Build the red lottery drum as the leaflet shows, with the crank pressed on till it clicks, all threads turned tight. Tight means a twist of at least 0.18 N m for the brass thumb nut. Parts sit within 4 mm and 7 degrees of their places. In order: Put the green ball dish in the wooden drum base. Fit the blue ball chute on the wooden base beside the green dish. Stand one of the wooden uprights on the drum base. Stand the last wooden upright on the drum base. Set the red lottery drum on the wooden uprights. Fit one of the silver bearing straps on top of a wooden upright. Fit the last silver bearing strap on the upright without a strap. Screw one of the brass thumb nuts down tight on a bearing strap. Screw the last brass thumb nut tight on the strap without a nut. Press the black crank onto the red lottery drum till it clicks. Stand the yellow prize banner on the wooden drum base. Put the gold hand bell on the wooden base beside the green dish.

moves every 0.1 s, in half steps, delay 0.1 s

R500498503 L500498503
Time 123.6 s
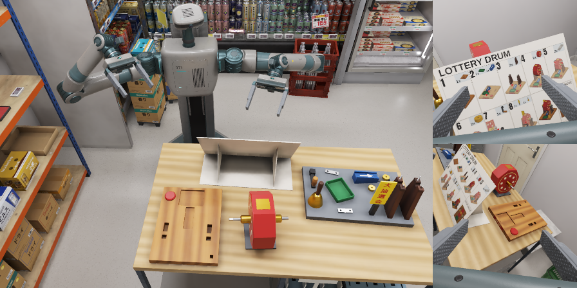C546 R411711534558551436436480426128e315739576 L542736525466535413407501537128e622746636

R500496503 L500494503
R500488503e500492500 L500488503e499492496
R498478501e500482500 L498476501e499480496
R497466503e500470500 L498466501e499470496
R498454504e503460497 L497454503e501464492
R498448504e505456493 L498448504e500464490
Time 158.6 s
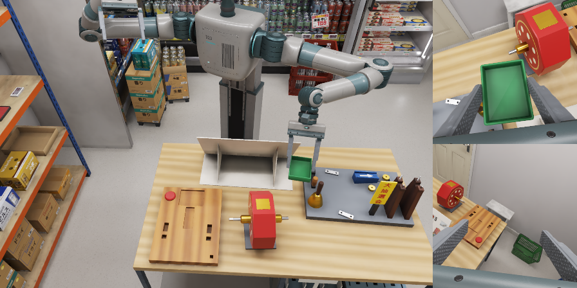C546 R409653533518551416407480468128e347680617 L567742449489585449404504527079e649689524

L361516513507542496500e428480409
L362520515507542496500e422478409
L364522514506544495500e415478409
L366528514506544498500e413488416
L366534514504544499500e410490422
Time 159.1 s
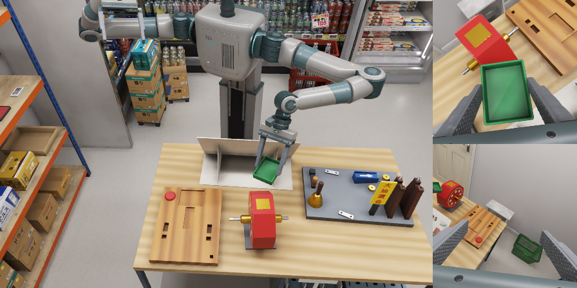C546 R409653533518551416407480468128e347680617 L534746451476589461420505560079e630685501

L368540513503546500500
L371546513503546500500
L375550512501546502500
L378554512500546503500
L382560511500546503500
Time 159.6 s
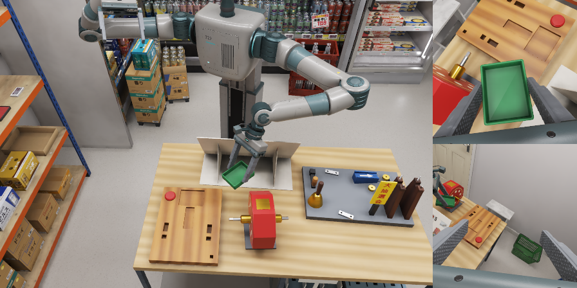C546 R409653533518551416407480468128e347680617 L509755453467590472442503581079e614685489

L387566510498546504500e408528454
L391570509498546504500e413532460
Re501506494 L394572510497546505500e411536464
L395574508498546507500e406542468
L398574509498546507500
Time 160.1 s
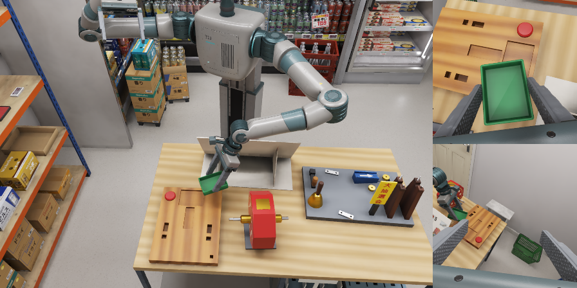C546 R409653533518551416407480468128e347680617 L484770455457589485473503596079e595691479

L404570506498544507500
L415566507497538505500
L440558505497526505500
L465548505497516503500
L488528505
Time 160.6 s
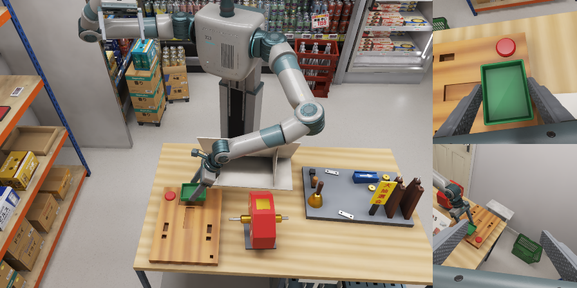C546 R409653533518551416407480468128e347680617 L464785456451587498503504600079e576701475

L498512501
hold
hold
hold
hold
hold
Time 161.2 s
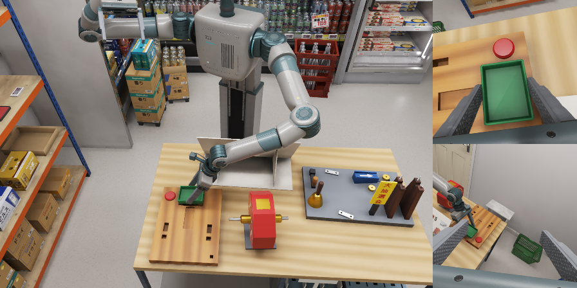C546 R409653533518551416407480468128e347680617 L462789456451587499506504600079e574704475

hold
L504498502
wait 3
L503506503501500502500
L504514505
L504518505
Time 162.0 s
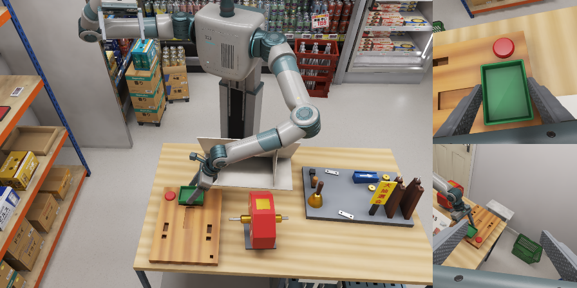C546 R409653533518551416407480468128e347680617 L462790456451587499506504600079e574704475

L501516502
hold
L498502501
L495500504
L493500504
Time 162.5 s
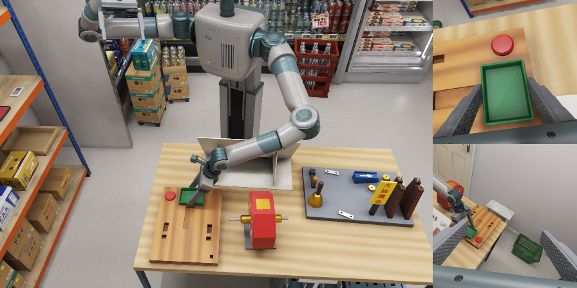C546 R409653533518551416407480468128e347680617 L462793457451587500506504600079e574706475

L494500502500500503500
L498502501501500504500
L500502503501500504500
L501502504501500504500
L504500507
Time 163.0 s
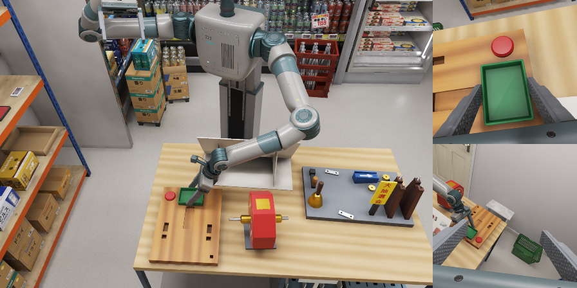C546 R409653533518551416407480468128e347681617 L462793457449586500506504600079e575707475

L503500510
L503500510
L502500506
L502502506
L502506506503500500500
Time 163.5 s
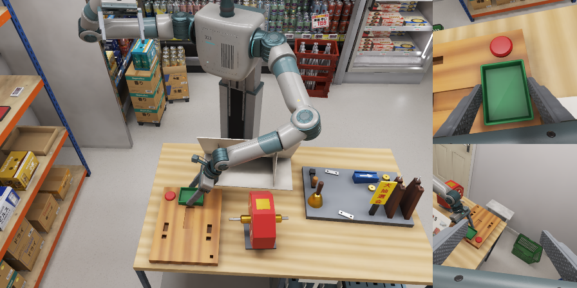C546 R409653533518551416407480468128e347680617 L462794457448585500506504600079e576707475

L501506504506500501500
L503504503507500499500
L501502502
L501502502504500499500
hold
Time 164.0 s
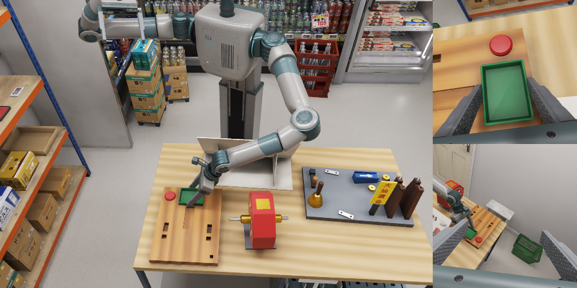C546 R409653533518551416407480468128e347680617 L462795457448585503506501600079e575708475

L501500502
hold
hold
L501500502500500500515
hold
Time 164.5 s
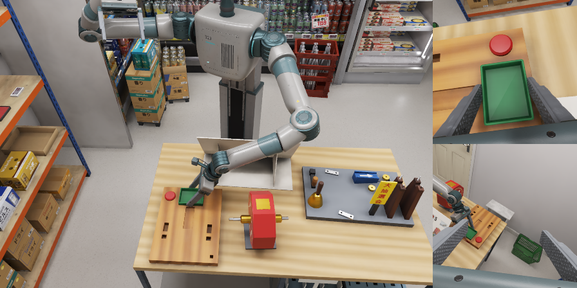C546 R409653533518551416407480468128e347680617 L462795457448585503506500600084e575708475

hold
hold
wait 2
L510476502e506482498
L521452501
L538420499
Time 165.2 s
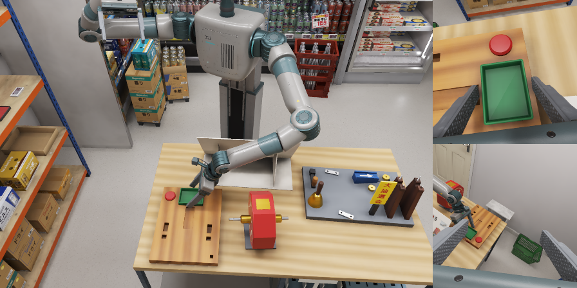C546 R409653533518551416407480468128e347680617 L463794457448585504506500600094e575708475

L554402500
L575396503
L593402506500502497500
L613420508501502494500
L623434511499504493500e596460535
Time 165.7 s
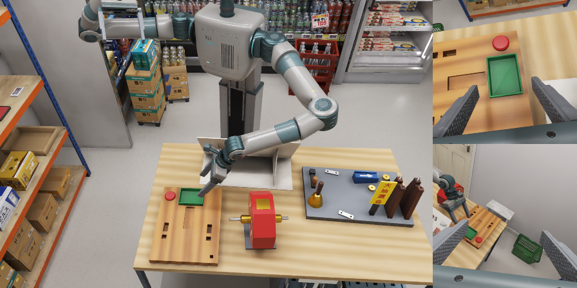C546 R409653533518551416407480468128e347681617 L479772457449586503506500600094e594695479

L632446513501504492500e600464542
L635454513501504492500
L637458512
L638462511501502494472
L640466509501502494500
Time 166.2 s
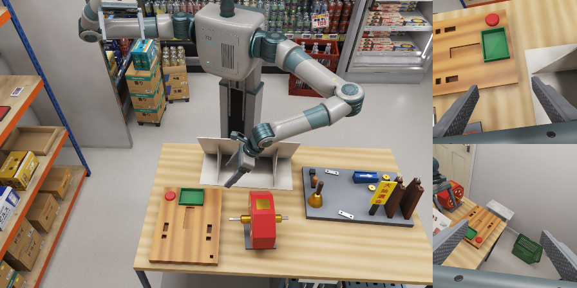C546 R409653533518551416407480468128e347681617 L505763459453588504508500600094e612690488

L640470507501500494500
L640476504501500494500
L640480504501498494500
L639484502
L641488501500496497500
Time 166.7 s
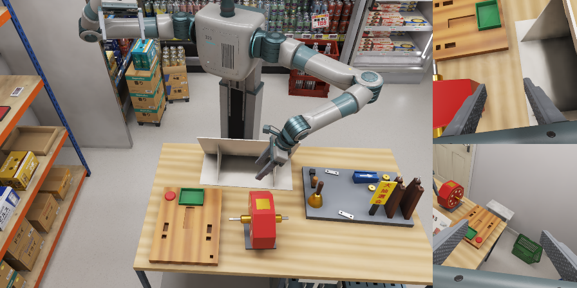C546 R409653533518551416407480468128e347681617 L538757460456590503508500600066e637689508

L641490498500494497500
L641492498500494497500
L641494501500494497500
L639498502500496497500
Re499502498 L640502507500496497500e540508571
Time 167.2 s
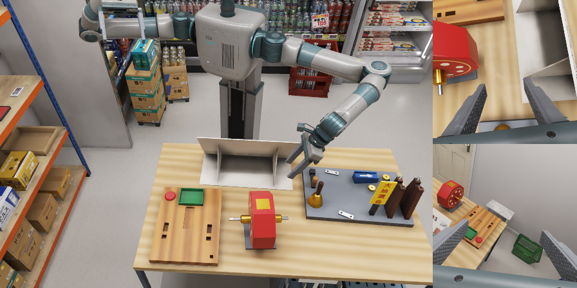C546 R409653533518551416407480468128e347681617 L566756459457590502504500600066e648690522

L640506509500496497500
L632510513
L625516516500496497500
L611518518
L599518520
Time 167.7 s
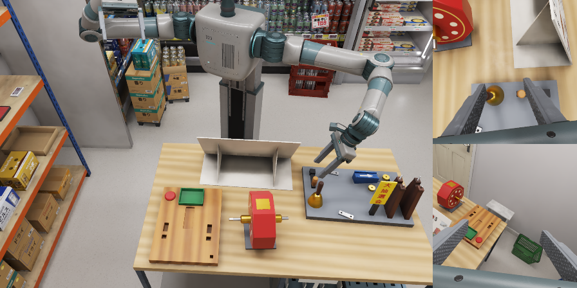C546 R409653533518551416407480468128e347681617 L595758461458591501501500600066e656691538

L591518519499498498500e514508543
L586520520
L585522521499498498500
L584524524
L584526527502498499500
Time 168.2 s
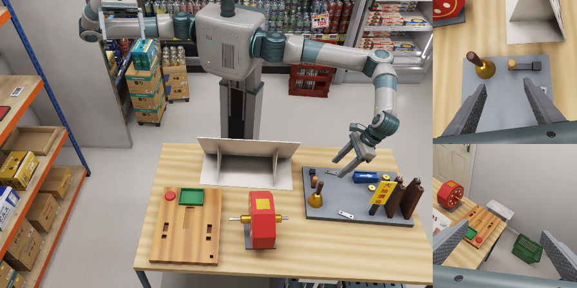C546 R409653533518551416407480468128e347681617 L617763466458591500500500600066e660692549

L583528528
L581530529499498498500e507508528
L579532530499498498500e507510531
L579532530
L579534533
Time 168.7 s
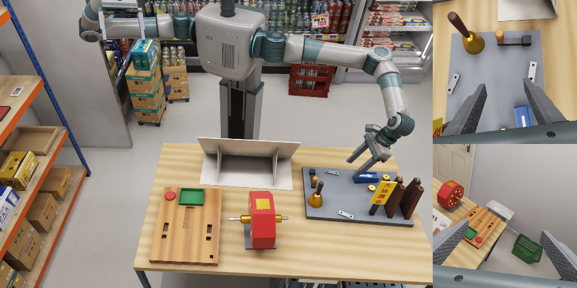C546 R409653533518551416407480468128e347681617 L633770471458591499499500600066e661693554

L578534532
L577534530
L567530528499498498500
L553522524
L533512515
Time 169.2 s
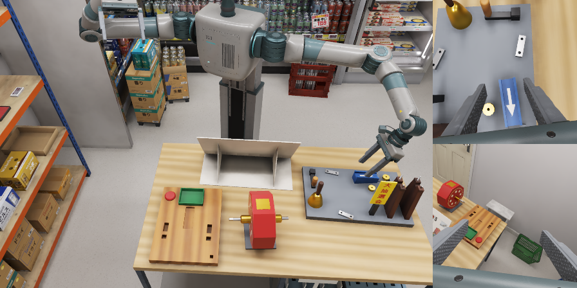C546 R409653533518551416407480468128e347681617 L649777477458591499498500600066e662694558

L515504509
hold
L500498503502500499500
hold
hold
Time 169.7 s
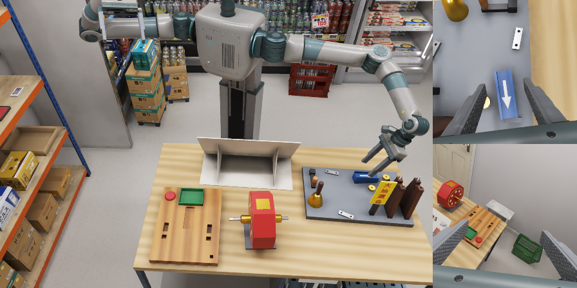C546 R409653533518551416407480468128e347681617 L652779478459591499498500600066e662694559

hold
hold
L497496503
L495496504
Le500510503
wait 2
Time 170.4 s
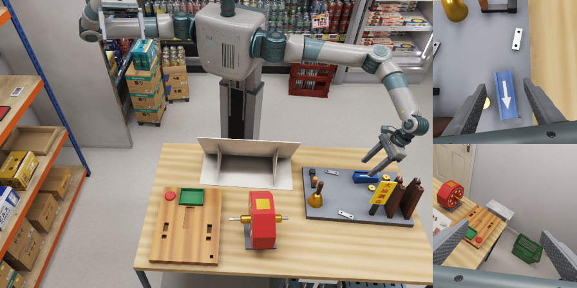C546 R409653533518551416407480468128e347681617 L651778478459591499498500600066e662694559

hold
hold
L494512499
L489528499
L483544498
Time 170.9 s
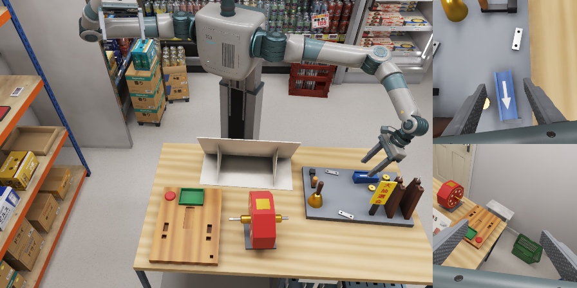C546 R409653533518551416407480468128e347681617 L651780478459591499498500600066e662695559

L482552500497500500500
L484550500
L486544501
L488534502
L491528502
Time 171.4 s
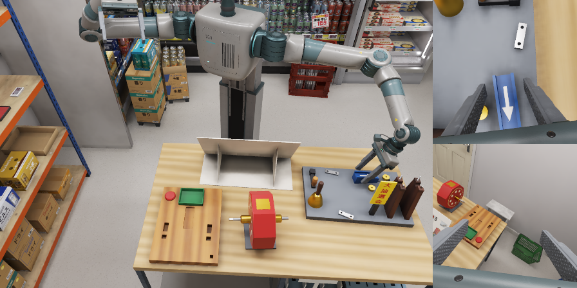C546 R409653533518551416407480468128e347681617 L648790477459591498498501600066e661697556

L494518502
hold
hold
hold
L500496503500500500460
L500496503500500500460
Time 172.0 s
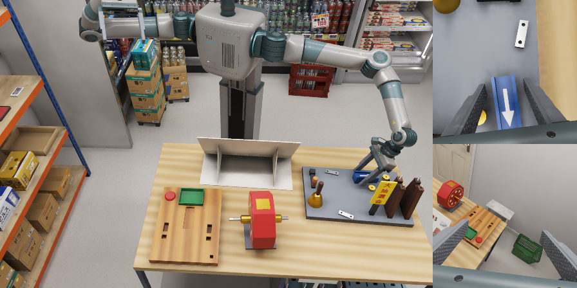C546 R409653533518551416407480468128e347681617 L647794477459591498498501600066e661697555

L498496501500500500460
L498498501500500500490
L500498503500500500490
L500498503500500500490
hold
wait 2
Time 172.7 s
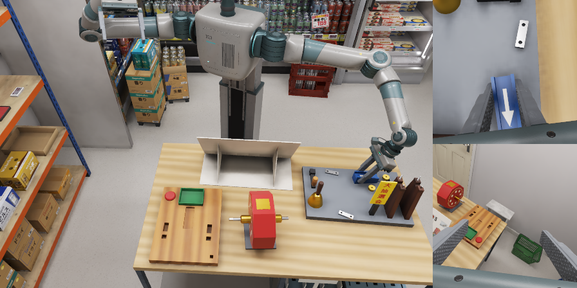C546 R409653533518551416407480468128e347681617 L647794477459591498498501600035e661697555

hold
L497476503
L488454502500498500500e504496515
L466430497500496497500e507490521
L440420490499494496500e506486523
L412422484501492494500e503484510
L394428478501490494500
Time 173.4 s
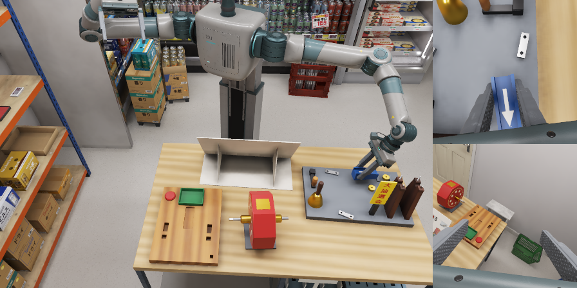C546 R409653533518551416407480468128e347681617 L642785476461592498496501600035e662695558

L384436476501488494500
L382440476499488496500
L382440476499488496500
L381440478499488496500e490496459
L380440477501488494500
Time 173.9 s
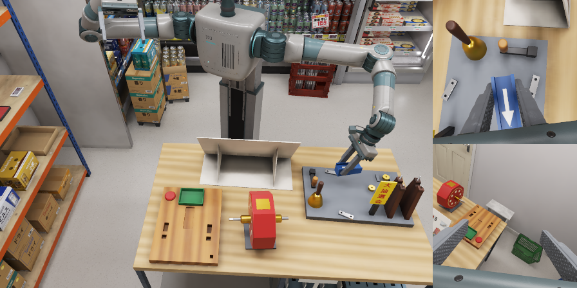C546 R409653533518551416407480468128e347681617 L618771471465594495487501599035e662692556

L380442477501486494500
L379446478501486494500
L377452479499484496500
L373458480499480496500
L371464482499478498500
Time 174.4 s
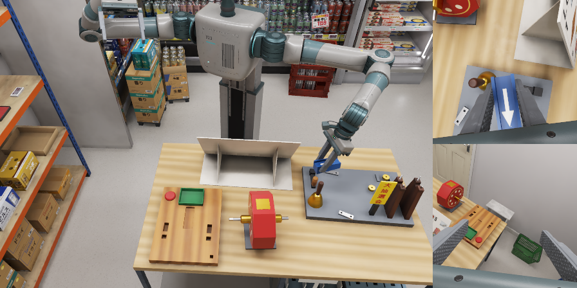C546 R409653533518551416407480468128e347681617 L592759465471595492477502597035e658690543

L370470483499476498500
L368476484499474498500
L368482487497472500500
L368488487497470500500
L366496488497468500500
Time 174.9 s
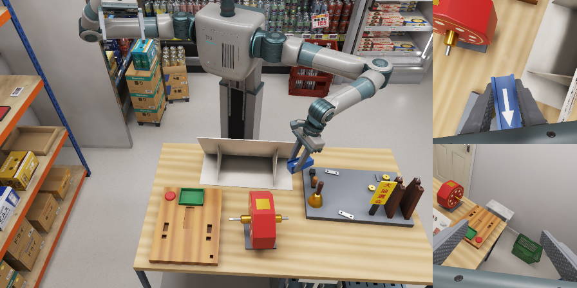C546 R409653533518551416407480468128e347681617 L564753461475596486460503592035e648689523

Re500502500 L366500488496466501500e414494395
L368504487496464501500
L368506484496464501500
L370512480496462501500
L372518476496462501500
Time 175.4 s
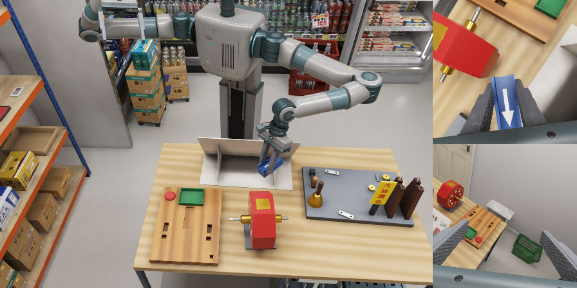C546 R409653533518551416407480468128e347680617 L536754457480595478438505579035e630688500

L374520469494462502500e369506411
L376522465494462502500e363506421
L379526460494462502500e360508431
L379528454496462501500
L383532449496462501500
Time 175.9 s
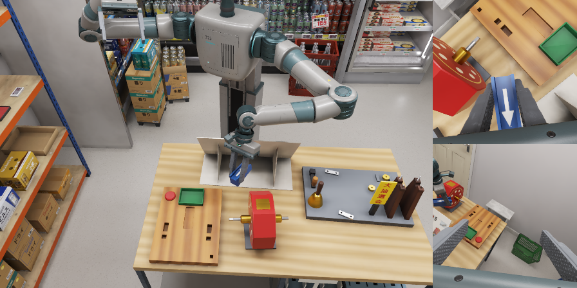C546 R409653533518551416407480468128e347680617 L508759450487595470419507558035e601689482

L387534445494462499500
L391536440493462501500
L394538437493464501500
L395538436493464501500
L398540436493464501500e353528497
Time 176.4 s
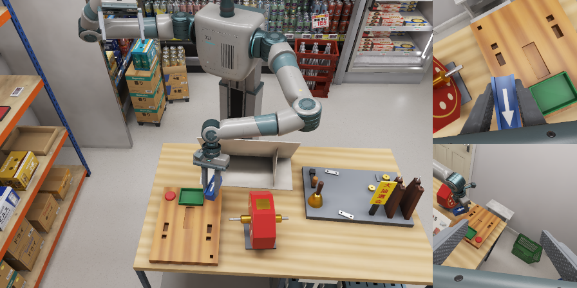C546 R409653533518551416407480468128e347680617 L483767438496594465406508532035e570695473

L409550443493466501500e362530505
L422560453494472502500
L445570465496480501500
L467574475498488501500
L487568487498494501500
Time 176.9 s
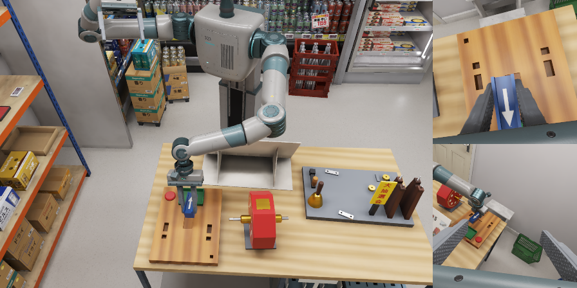C546 R408653533518551416407480468128e347681617 L463779426505592462401509509035e542702474

L498556494
L503534497
hold
hold
hold
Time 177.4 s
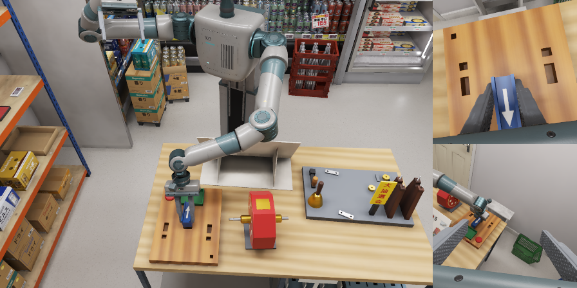C546 R409653533518551416407480468128e347681617 L461790424506592462401509507035e537708476

hold
hold
L504498502
L506498501
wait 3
L504504505
L504510507
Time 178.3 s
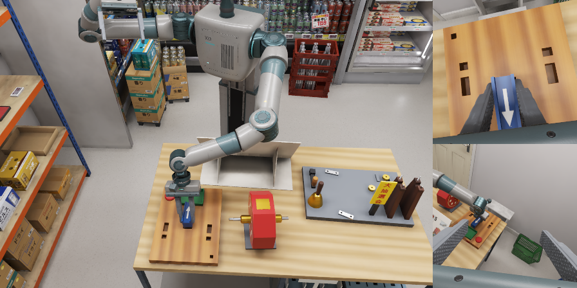C546 R408653533518551416407480468128e347681617 L462790424506592462401509507035e537708475

L502516506
L503514503
L502510499
hold
L502500496
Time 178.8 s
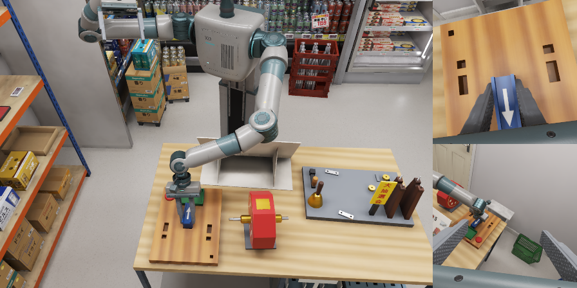C546 R408653533518551416407480468128e347681617 L462793425506592462401509507035e537710476

L502500493
L502502493498500501500
L502502499496500501500
hold
L500502503496500501500
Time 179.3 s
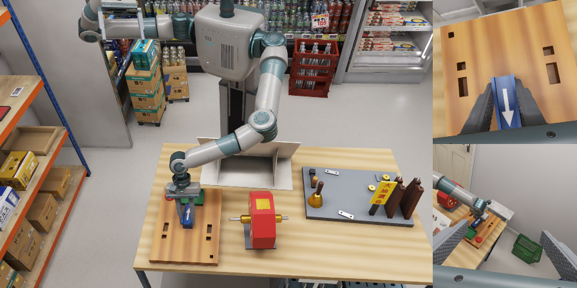C546 R408653533518551416407480468128e347681617 L462793424506591460401509507035e537710476

L497502503
L494502502
L495502504
L498502504
L500502503498500504500
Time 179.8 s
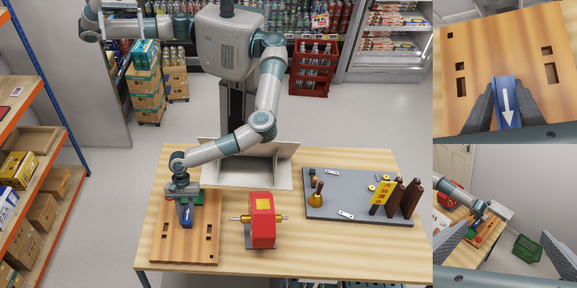C546 R408653533518551416407480468128e347681617 L461794424506591459401509507035e536710476

L500504503499500506500
L503504503500500510500
L504502502500500513500
L504502502500500513500
L504502502500500510500
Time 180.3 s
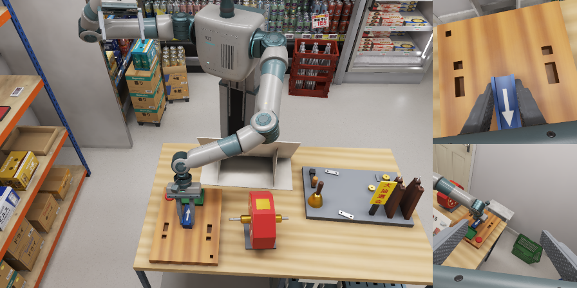C546 R409653533518551416407480468128e347681617 L461795424502591459400505507035e539711476

hold
L504500502500500503500
hold
hold
hold
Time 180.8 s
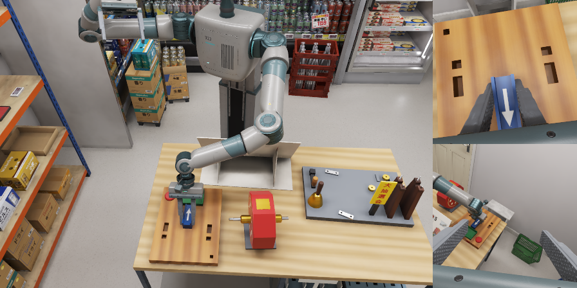C546 R408653533518551416407480468128e347681617 L461795424498591459400500507035e542712475

L503498500
hold
hold
hold
L501498502500500500515
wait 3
L504478507
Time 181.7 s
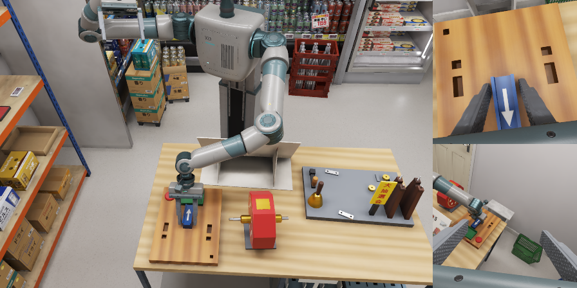C546 R408653533518551416407480468128e347681617 L461795424498591459400500507050e542712475

L504456515
L506422523
L510400531
L525386537498498501500
L545384538
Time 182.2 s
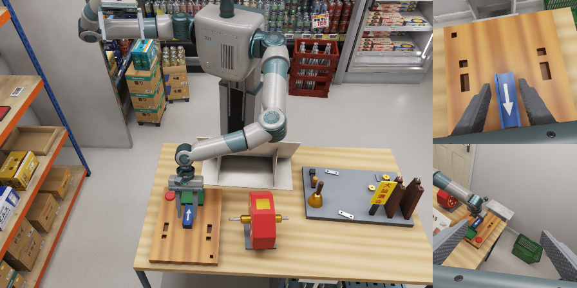C546 R409653533518551416407480468128e347681617 L462784427497591459400500507050e546706474

L572398537496496501500
L596416535494496499500e590454496
L616438531494494499500e605464502
L627454528494494499500e612470507
L631464527494494499500
